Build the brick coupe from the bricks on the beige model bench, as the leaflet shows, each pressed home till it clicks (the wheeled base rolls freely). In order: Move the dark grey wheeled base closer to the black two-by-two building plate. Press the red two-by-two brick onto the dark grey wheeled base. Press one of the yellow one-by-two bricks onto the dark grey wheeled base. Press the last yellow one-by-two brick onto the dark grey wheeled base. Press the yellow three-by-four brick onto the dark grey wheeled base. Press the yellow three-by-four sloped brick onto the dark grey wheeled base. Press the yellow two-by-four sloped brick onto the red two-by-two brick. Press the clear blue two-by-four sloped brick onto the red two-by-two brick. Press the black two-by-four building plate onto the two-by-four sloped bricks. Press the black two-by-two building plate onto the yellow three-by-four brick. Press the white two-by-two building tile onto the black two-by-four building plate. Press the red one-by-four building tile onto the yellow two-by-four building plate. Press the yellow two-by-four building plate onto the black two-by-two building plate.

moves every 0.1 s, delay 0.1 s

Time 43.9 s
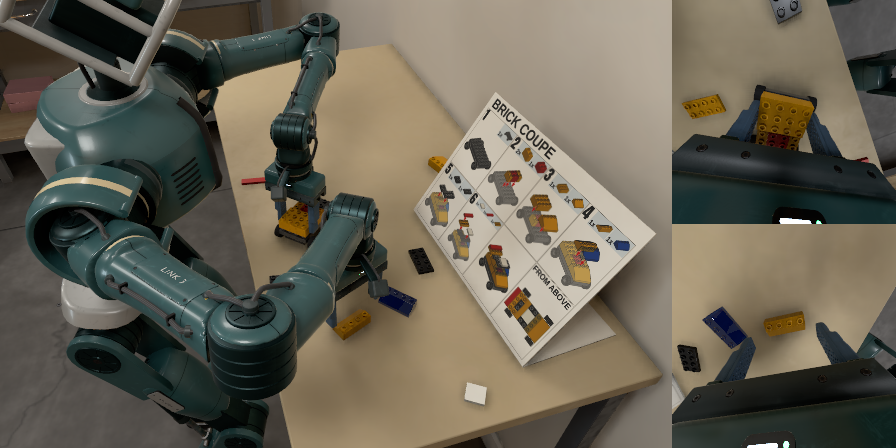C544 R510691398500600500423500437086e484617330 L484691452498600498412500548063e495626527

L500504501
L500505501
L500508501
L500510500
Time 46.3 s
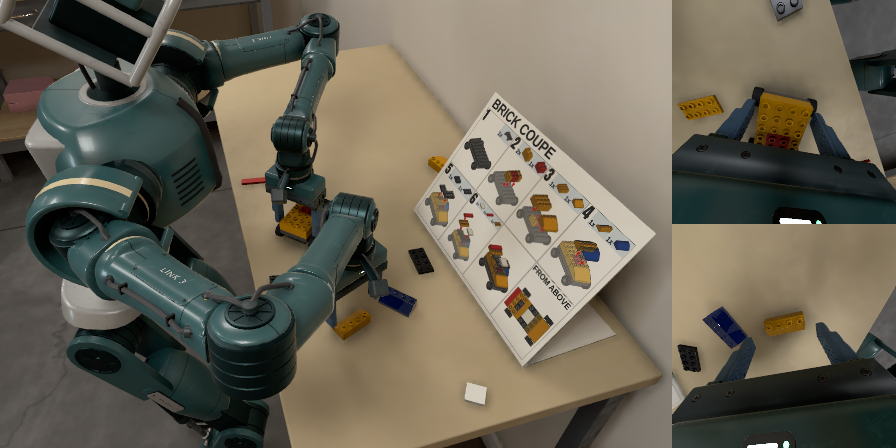C544 R510690398500600500423500437086e484617330 L484692453498600497412500548078e495626528

L503482502500499500508
L514476510500491500500
L527477519500481500500
L539486526500471500500
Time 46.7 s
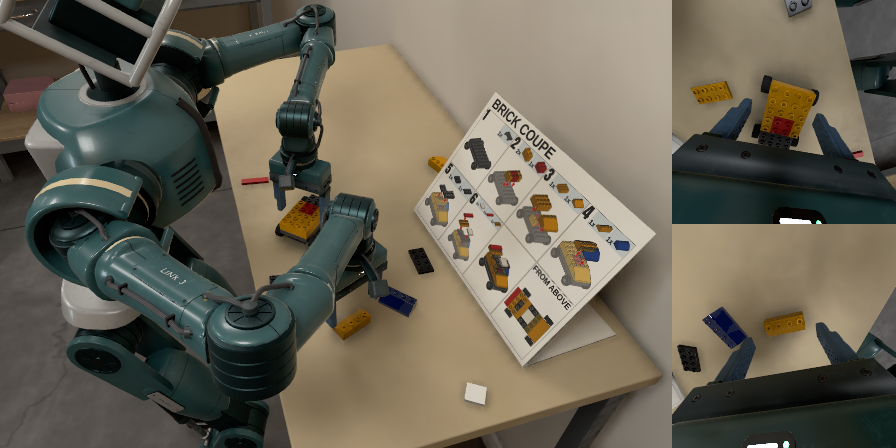C544 R510690398500600500423500437086e484617330 L488684456499600497408500539086e494623530

L544496530500465500500
L545502531501461500500
L545505531501458500500e489501515
L543506530501458500500e491500512
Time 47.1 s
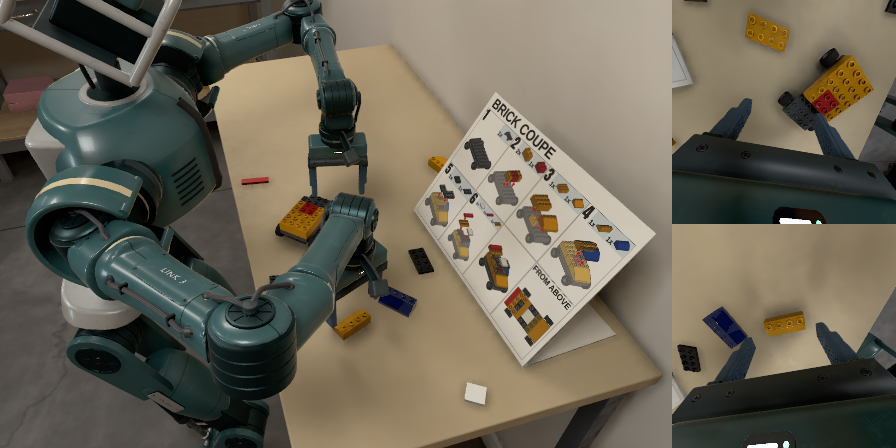C544 R510690398500600500423500437086e484617330 L507683469500600498401499485086e487622541

L541506529501458500500e494502508
L540505527500458500500e496502505
L539505527500457499500
L539505527501457499500
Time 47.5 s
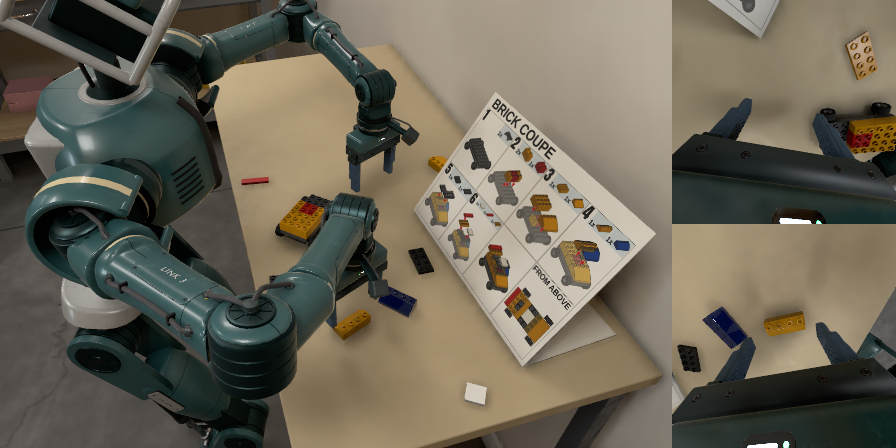C544 R510691398500600500423500437086e484617330 L525685482500600498430499428086e484622545

L540505528501457500500
L540505528500458500500
L542505529500458500500e507500491
L544505530501459500500
